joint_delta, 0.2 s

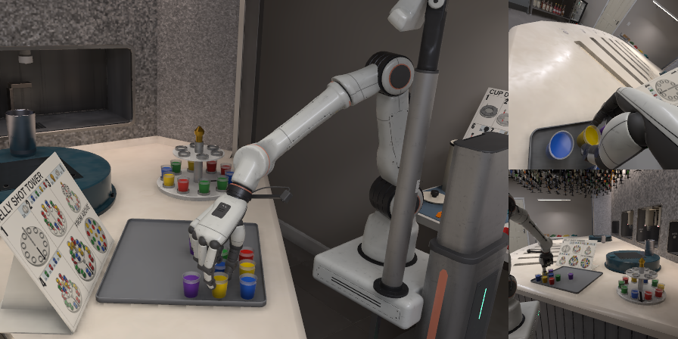R joints -68 7 120 36 31 -74, 175 532 53, 0 0 -100, -17 99 0, 18, tips 21 40 176, 22 96 178, 9 62 98, -14 57 87, -30 57 78. Torso joints 454. Camera -687 1247 719, 69 -64 -33, -66 -74 6

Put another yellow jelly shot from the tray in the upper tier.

R501488492471518522485t501513497i502487497m500500496r499501496l500501497
